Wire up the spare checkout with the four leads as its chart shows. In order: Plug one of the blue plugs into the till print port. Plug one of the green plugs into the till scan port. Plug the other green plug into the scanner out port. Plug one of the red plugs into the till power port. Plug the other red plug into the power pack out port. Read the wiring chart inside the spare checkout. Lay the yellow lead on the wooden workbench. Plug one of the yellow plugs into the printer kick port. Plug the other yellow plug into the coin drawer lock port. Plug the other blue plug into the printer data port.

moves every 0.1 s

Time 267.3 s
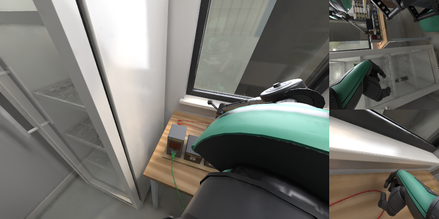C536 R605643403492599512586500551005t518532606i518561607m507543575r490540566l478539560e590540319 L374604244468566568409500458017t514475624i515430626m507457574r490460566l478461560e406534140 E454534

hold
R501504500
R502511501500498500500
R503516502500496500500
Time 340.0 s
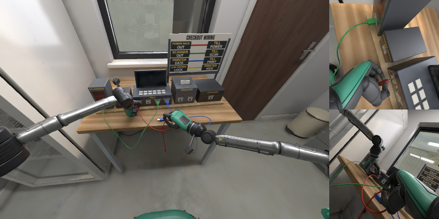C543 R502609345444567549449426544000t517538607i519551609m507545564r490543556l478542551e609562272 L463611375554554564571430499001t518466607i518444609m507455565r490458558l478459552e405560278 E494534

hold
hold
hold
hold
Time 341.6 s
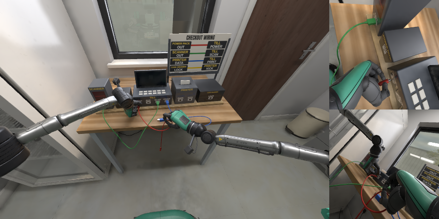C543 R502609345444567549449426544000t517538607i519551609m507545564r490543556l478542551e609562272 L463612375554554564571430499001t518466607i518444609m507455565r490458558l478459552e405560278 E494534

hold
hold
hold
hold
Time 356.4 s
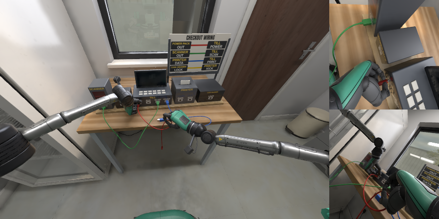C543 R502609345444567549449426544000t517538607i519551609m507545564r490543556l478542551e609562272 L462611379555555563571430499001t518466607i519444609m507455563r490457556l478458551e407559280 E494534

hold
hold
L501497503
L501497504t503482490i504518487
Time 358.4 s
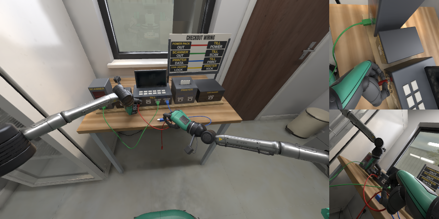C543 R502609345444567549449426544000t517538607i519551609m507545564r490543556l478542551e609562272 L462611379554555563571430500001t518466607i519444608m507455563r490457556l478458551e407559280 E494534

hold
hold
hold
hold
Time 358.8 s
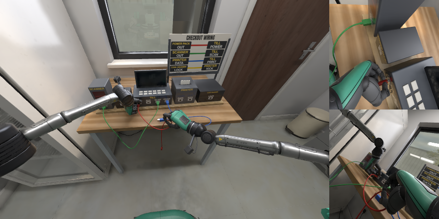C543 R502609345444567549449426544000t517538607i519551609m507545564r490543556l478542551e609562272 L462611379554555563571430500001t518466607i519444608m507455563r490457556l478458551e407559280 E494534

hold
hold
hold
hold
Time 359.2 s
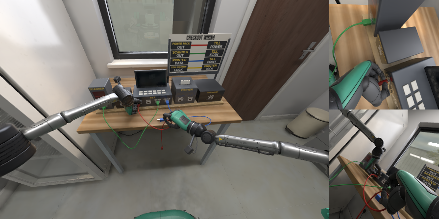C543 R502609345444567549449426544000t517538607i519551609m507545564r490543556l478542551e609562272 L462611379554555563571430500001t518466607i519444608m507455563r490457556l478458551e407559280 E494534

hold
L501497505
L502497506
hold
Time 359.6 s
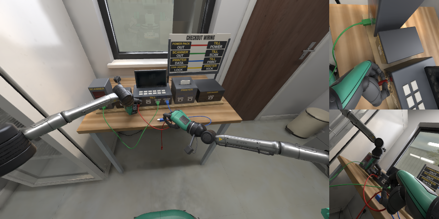C543 R502609345444567549449426544000t517538607i519551609m507545564r490543556l478542551e609562272 L462611380554555563571430500001t518466607i519444608m507455563r490457556l478458551e408559280 E494534

hold
hold
hold
hold
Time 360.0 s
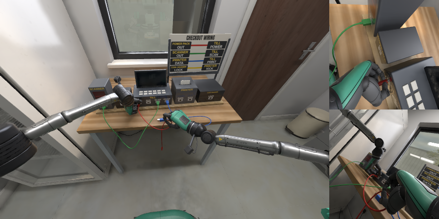C543 R502609345444567549449426544000t517538607i519551609m507545564r490543556l478542551e609562272 L462611380554555563572430500001t518466607i519444608m507455563r490457556l478458551e408559280 E494534

hold
hold
hold
hold
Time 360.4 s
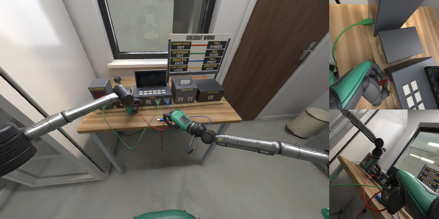C543 R502609345444567549449426544000t517538607i519551609m507545564r490543556l478542551e609562272 L462611380554555563572430500001t518466607i519444608m507455563r490457556l478458551e408559280 E494534

Li504520486
hold
L502497506
L502496507
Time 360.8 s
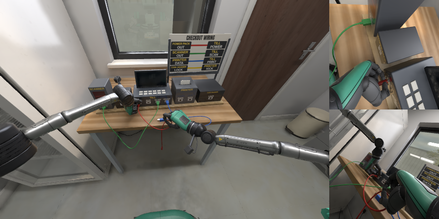C543 R502609345444567549449426544000t517538607i519551609m507545564r490543556l478542551e609562272 L462612380554555563572430500001t518466607i519444609m507455563r490457556l478458551e408559280 E494534

L503496507
hold
L502496506
hold
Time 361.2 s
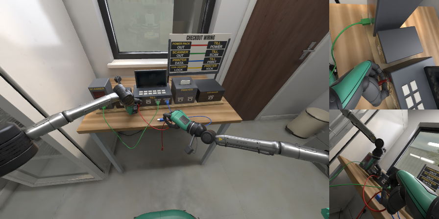C543 R502609345444567549449426544000t517538607i519551609m507545564r490543556l478542551e609562272 L463612380554556563572430500001t517465606i519444609m507455563r490457556l478458551e409559280 E494534

hold
hold
hold
hold
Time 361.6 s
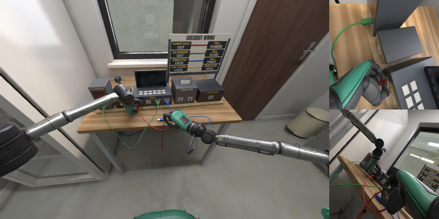C543 R502609345444567549449426544000t517538607i519551609m507545564r490543556l478542551e609562272 L463612380554556563572430500001t517465606i519444609m507455563r490457556l478458551e409559281 E494534

hold
hold
hold
hold
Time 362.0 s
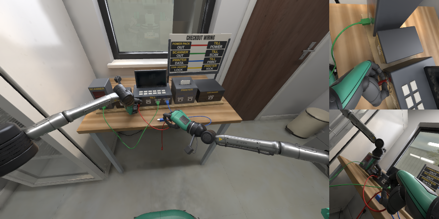C543 R502609345444567549449426544000t517538607i519551609m507545564r490543556l478542551e609562272 L463612380554556563572430500001t517465606i519444609m507455563r490457556l478458551e409559281 E494534

hold
hold
hold
L502495506
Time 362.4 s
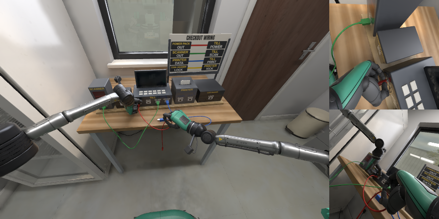C543 R502609345444567549449426544000t517538607i519551609m507545564r490543556l478542551e609562272 L463612380554555563571430500001t517465606i519444609m507455563r490457556l478458551e409559281 E494534

L502494507
hold
hold
Lt503480488
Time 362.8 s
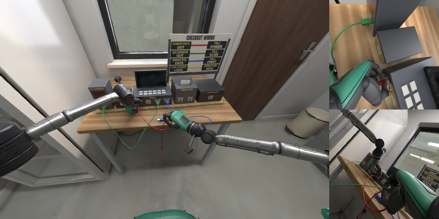C543 R502609345444567549449426544000t517538607i519551609m507545564r490543556l478542551e609562272 L463612380554556563572430500001t517465606i519444609m507455563r490457556l478458551e409559281 E494534

hold
hold
hold
hold
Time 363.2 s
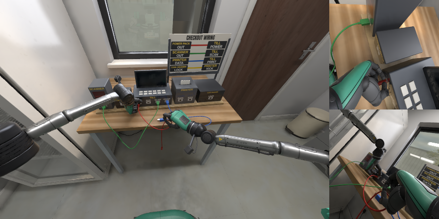C543 R502609345444567549449426544000t517538607i519551609m507545564r490543556l478542551e609562272 L463611381554556563572430500000t516465607i519444609m507455563r490457556l478458551e409559281 E494534

hold
L503496503t502490494i502512493
L502497502t500501500i500501500
L502498501i500499500
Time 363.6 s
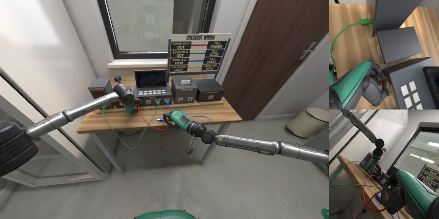C543 R502609345444567549449426544000t517538607i519551609m507545564r490543556l478542551e609562272 L463611381554555563571430500001t517465606i519443610m507455563r490457556l478458551e409559280 E494534

L502499499t500502500i500498500
L501501498t500503501i500498500
L500502497t500504500i500498500
L500501496t500507501i499491499m500501504r500501502l501502502
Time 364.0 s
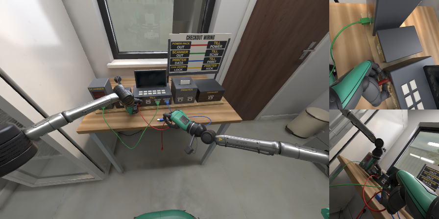C543 R502609345444567549449426544000t517538607i519551609m507545564r490543556l478542551e609562271 L463612380555555563571430499006t516469607i519440610m507456563r490457556l478458551e408560280 E494534

L500500494t501504500i499493498m500502507r500502506l500501503
L501499493i499496499m500501508l501502505
L501500492t501499499m500500506r500501503l500501503
L501499492i500501500m500499504r500500502l500500502
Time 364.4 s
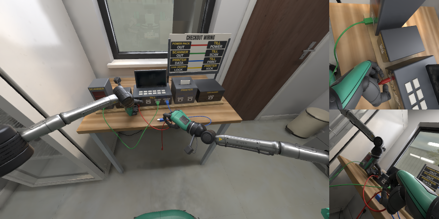C543 R502609345444567549449426544000t517538607i519551609m507545564r490543556l478542551e609562272 L463612377555555563571430499011t517472607i518434608m507457572r490460562l478460556e406560279 E494534

L500500493r500500502l500500502
Lm500500502
Lr500500502
Lr500500502l501500501
Ll501500501
hold
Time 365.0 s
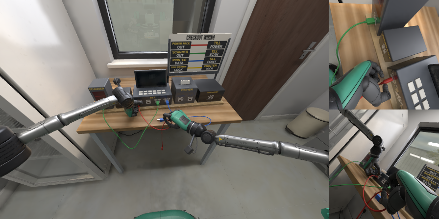C543 R502609345444567549449426544000t517538607i519551609m507545564r490543556l478542551e609562272 L463612376555555563571430499010t518471606i518435608m507457574r490460566l479460558e405560278 E494534

Ll500501501
L501499498
L502500495
L503500494
L503501496
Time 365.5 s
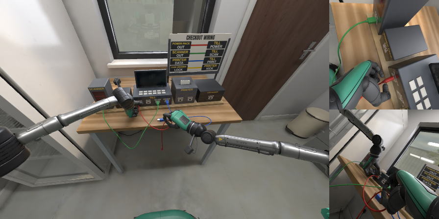C543 R502609345444567549449426544000t517538607i519551609m507545564r490543556l478542551e609562272 L464612374555555563571430499010t518471606i518435608m507457574r490460566l479461559e405560278 E494534

L502500498
hold
hold
hold
Lt500495500i501505500
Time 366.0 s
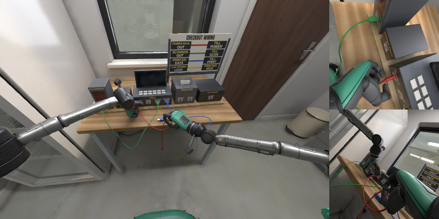C543 R502609345444567549449426544000t517538607i519551609m507545564r490543556l478542551e609562272 L464612374555555563571430499010t518471606i518435608m507457574r490460566l479461559e405560278 E494534

hold
Li500505500
Li500505500
Lt500499500i500505500
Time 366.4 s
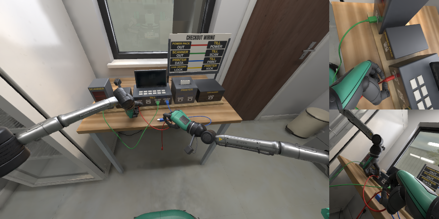C543 R502609345444567549449426544000t517538607i519551609m507545564r490543556l478542551e609562272 L464612374555555563571430499001t518466606i518442608m507457574r490460566l479461559e405560278 E494534

Lt500499500i501505500
Lt500497500i500501499
Lt500497500
Lt500501500i500502499
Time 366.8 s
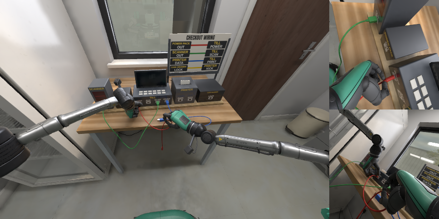C543 R502609345444567549449426544000t517538607i519551609m507545564r490543556l478542551e609562272 L464612374555555563571430499000t518464606i518443608m507457574r490460566l479461559e405560278 E494534

Lt501495496i502509496m500500498r500500499l500500499
Lt501487492i503515491m500500497r500500497l501500498
Lt502481488i504519487m500500497l501499497
Lm500500497r500500497
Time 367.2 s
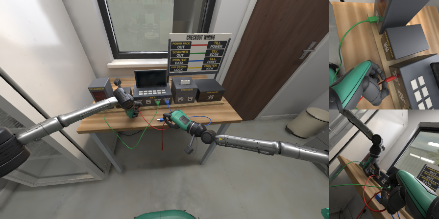C543 R502609345444567549449426544000t517538607i519551609m507545564r490543556l478542551e609562271 L464612374554555563571430500000t518463605i519444608m507457571r490460563l479461557e405560278 E494534

Li504519486m500500497r500500497l501500498
Li504520486m500500497r500500497l500500498
Lm500500497r500500497l500500498
Lt503482489i505521485m500500497r500500497l500500498
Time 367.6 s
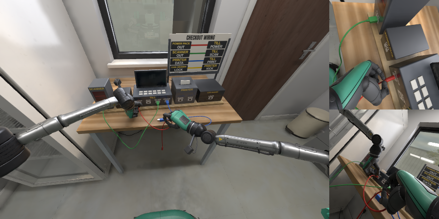C543 R502609345444567549449426544000t517538607i519551609m507545564r490543556l478542551e609562272 L464612374554555563571430500000t518461605i519445609m507457567r490460560l479460554e405560278 E494534

hold
Li505521484m500500497r500499498l500499498
Lt501485492i504519486
Lt502483490i505521484m500499498r499499498
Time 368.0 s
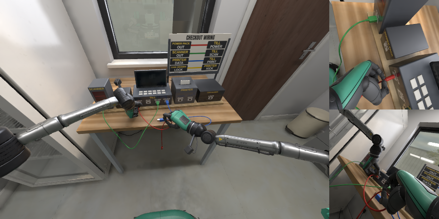C543 R502609345444567549449426544000t517538607i519551609m507545564r490543556l478542551e609562272 L465612374555555563571430499000t519461604i518445610m507457564r490459557l479459552e405560278 E494534

Lr499499499l500499499
Lm500499499
Lr500498499l500499499
L499499502
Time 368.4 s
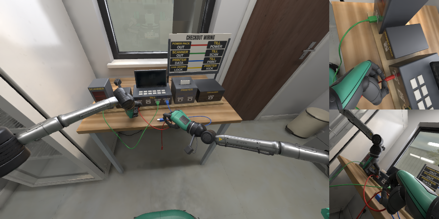C543 R502609345444567549449426544000t517538607i519551609m507545564r490543556l478542551e609562272 L464612374555555563571430499000t519461605i518445610m507455563r490457556l478458551e405560278 E494534

L499499503
hold
hold
hold
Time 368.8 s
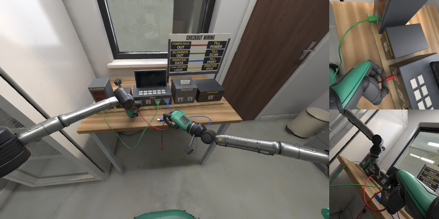C543 R502609345444567549449426544000t517538607i519551609m507545564r490543556l478542551e609562272 L465612374555555563571430499000t518461605i518445610m507455563r490457556l478458551e405560278 E494534

L499499500t502485491i505520485
L499499498t501486492i504519486
L499499498i504518487
Lt501487493
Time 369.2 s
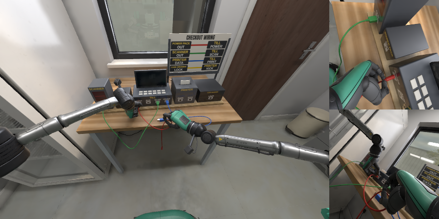C543 R502609345444567549449426544000t517538607i519551609m507545564r490543556l478542551e609562271 L464612373555555563571430499000t519461605i519445610m507455563r490457556l478458551e405560277 E494534

Li504517488
Lt501489494i504516489
Lt501488493i504517488
hold
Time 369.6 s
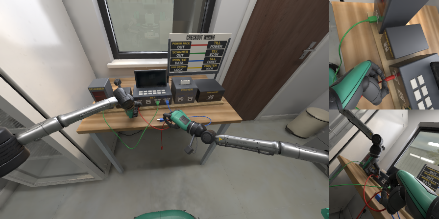C543 R502609345444567549449426544000t517538607i519551609m507545564r490543556l478542551e609562271 L464612374555555563571430499000t519461605i518445610m507455563r490457556l478458551e405560277 E494534

L500499498
Li504516488
hold
hold
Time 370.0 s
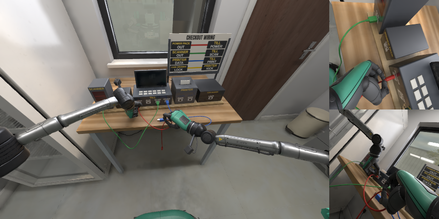C543 R502609345444567549449426544000t517538607i519551609m507545564r490543556l478542551e609562271 L464612373555555563571430499000t519461605i518445610m507455563r490457556l478458551e405560277 E494534

hold
hold
Lt500490495i503514490m500500501r500500501l500500501
R500498499 Lt499499499i501503495m500501505r500501502l500500503
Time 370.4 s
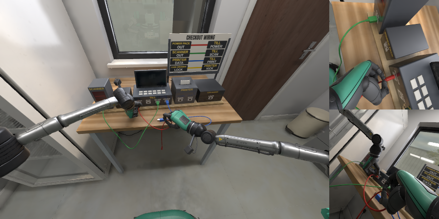C543 R502609345444567549449426544000t517538607i519551609m507545564r490543556l478542551e609562271 L464612373555555563571430499000t519461605i519445610m507455564r490457556l478458551e405560277 E494534

R499497499501501501500 L499498497t499511501i499490497m499499507r500501505l501502506
R499496499 Lt498514502i498486498m499501510r500502505l501502507
R499496498501501501500 L498496496t498513502i498485500l500501503
R499494498502501501500 L496494493t499507501i499493501m500501504r500500502l500500502
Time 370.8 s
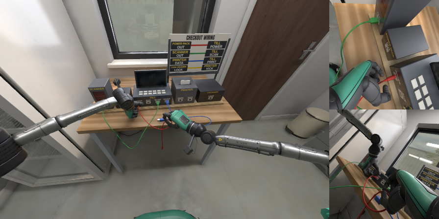C543 R502608345444566550451425544000t517538607i519551609m507545564r490543556l478542551e609563271 L464611372555555563571430499016t517474607i517430608m506457574r490459562l478460557e404560277 E494534

R498494498502501501500 L489485484r500500502l500500501
R498493499502502502500 L484476473l501501502
R497492498503502502500 L480469463r500500502
R497490497504502503500 L483470457500499499500r500500502
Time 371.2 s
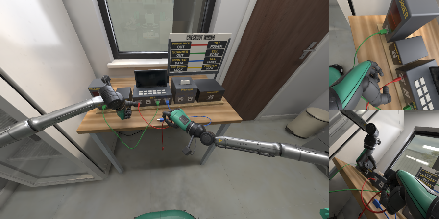C543 R501605344443563554454422542000t517538607i519551609m507545564r490543556l478542551e609563271 L457601361554555564571430499017t517476607i517430608m506457574r490459564l479461559e395557271 E494534

R497489497504503503500 L488477456498498496500e472487473
R497489498503503503500 L495486460497495492500r500501501e478490476
R496488499503503503500 L504497473495493488500r500501501
R496488498504503503500 L510507485494491485500
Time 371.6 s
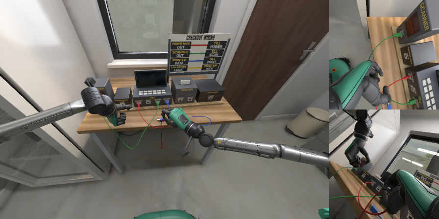C543 R500600344443557559459418540000t517538607i519551609m507545564r490543556l478542551e609563271 L456597348556551566562422508017t517476607i517430608m506457574r490460566l479461559e385553262 E494534

R496488498505503503500 L514512492494490484500
R496488498505503504500 L514512493495490484500
R496487497504503504500 L514512493494490484500
R496486497504503504500 L513512493494490484500
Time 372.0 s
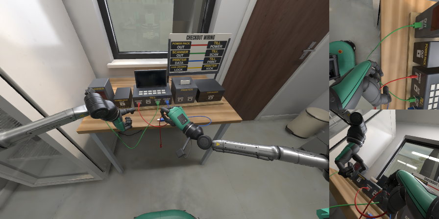C543 R498595343443551565465414537000t517538607i519551609m507545564r490543556l478542551e608565271 L462602345556544570542412522017t517476607i517430608m506457574r490460566l479461559e386557260 E494534

R496486497505503503500 L513511493494489484500
R495487498505503503500e497501504 L512511493494489485500
R495487498504503504500 L512510492493489485500
R496487498504504504500 L511509493492489485500
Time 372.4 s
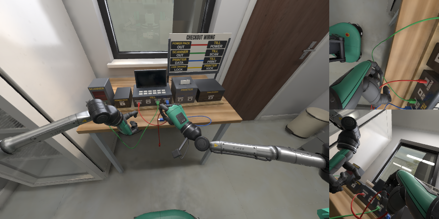C543 R497589342444544570470410533000t517538607i519551609m507545564r490543556l478542551e607565272 L467606342553539575518408535017t517476607i517430608m506457574r490460566l479461559e386561259 E494534

R496487497505504504500 L510509493492489485500
R495487497505503503500 L510509492492489486500
R495487497504503503500 L510509492492490486500
R496487498504503503500 L511509492492490486500
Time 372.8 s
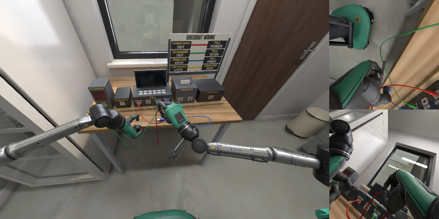C543 R495584341446537575476407529000t517538607i519551609m507545564r490543556l478542551e605567272 L470609340549538578494412546017t517476607i517430608m506457574r490460566l479461559e387564257 E494534

R496487498505503504500 L510509493491489486500
R496487498505503504500 L510508492491489486500
R495487497504504504500 L508507493491489487500
R495487497504504503500 L507507492491489487500
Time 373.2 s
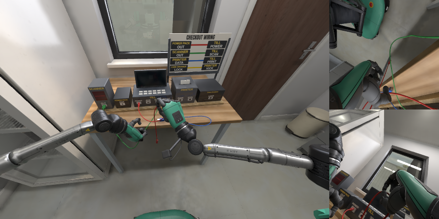C543 R493578341448530580482405524000t517538607i519551609m507545564r490543556l478542551e603569273 L474613337544539581471421554017t517476607i517430608m506457574r490460566l479461559e387567255 E494534

R495487497505503503500 L507507492490489487500
R496487498505503503500 L507507492489488487500
R496488498504503504500 L507506493490488488500
R496488498504503504500e493502505 L507507493490489488500
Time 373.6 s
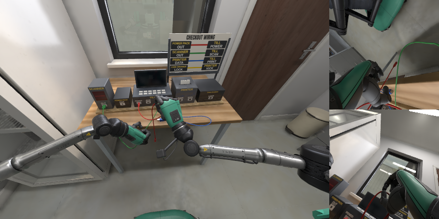C543 R492573340450523584487403519000t517538607i519551609m507545564r490543556l478542551e601572274 L476616334538544581449437558017t517476607i517430608m506457574r490460566l479461559e388570253 E494534

R496489498504503503500 L507507492490489487500
R496489498504503503500 L507506493490489487500
R497490498503502503500 L506506492490489488500
R497491499503502502500 L505506493489489488500e499503495
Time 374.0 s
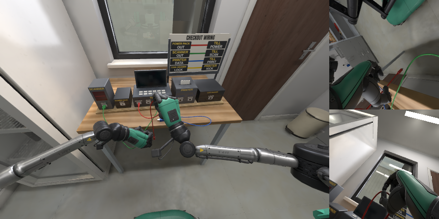C543 R490569340452516586491401514000t517538607i519551609m507545564r490543556l478542551e598573276 L479619331533550580431455556017t517476607i517430608m506457574r490460566l479461559e388573251 E494534

R497491499503502502500 L505505493489489488500
R497493499503502502500 L504505494489489488500
R498494499 L504505493489489488500
R498496499502501501500 L504505493488489488500
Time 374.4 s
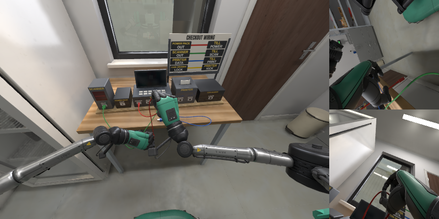C543 R490566339454513588494401511000t517538607i519551609m507545564r490543556l478542551e596574277 L480621328530557576416477550017t517476607i517430608m506457574r490460566l479461559e388574248 E494534

R499496499 L504505493488490488500
R499497499501501501500 L504505494489490489500
L504504495490490490500
L503503495492492492500
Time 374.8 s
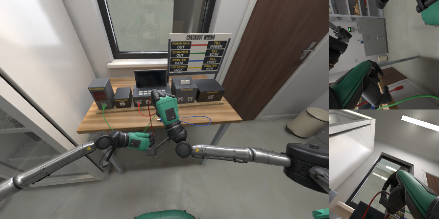C543 R489565339455511588495401510000t517538607i519551609m507545564r490543556l478542551e595575277 L482623326528564571408497539017t517476607i517430608m506457574r490460566l479461559e388577246 E494534

R500499500 L502501497496495495500
hold
L500500500500500500500
L500500500
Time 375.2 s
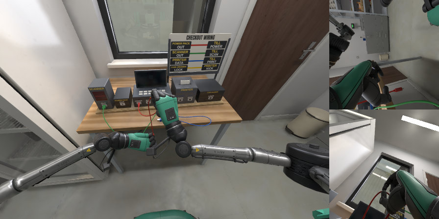C543 R489565339455511588495401510000t517538607i519551609m507545564r490543556l478542551e595575277 L482624325528565570407500537017t517476607i517430608m506457574r490460566l479461559e388577245 E494534

hold
hold
L502511506501495503500
L503522513503490507500
L505530517504487510500
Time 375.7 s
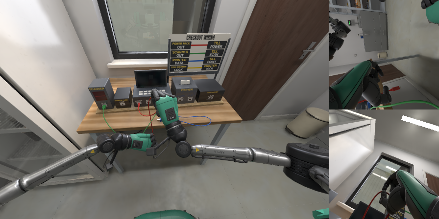C543 R489565339455511588495401510000t517538607i519551609m507545564r490543556l478542551e595575277 L483628328521565573405495531017t517476607i517430608m506457574r490460566l479461559e391579246 E494534

L505529518504488510500
L505523518503490507500
L504515518502494505500
L503508518
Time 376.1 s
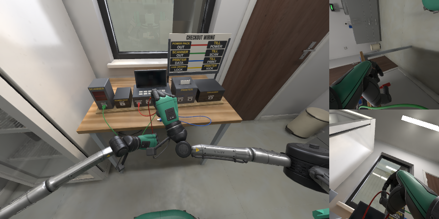C543 R489565339455511589495401510000t517538607i519551609m507545564r490543556l478542551e595575277 L484637335504564577403485518017t517476607i517430608m506457574r490460566l479461559e399588247 E494534

L503504518500499501500
L502501512
hold
hold
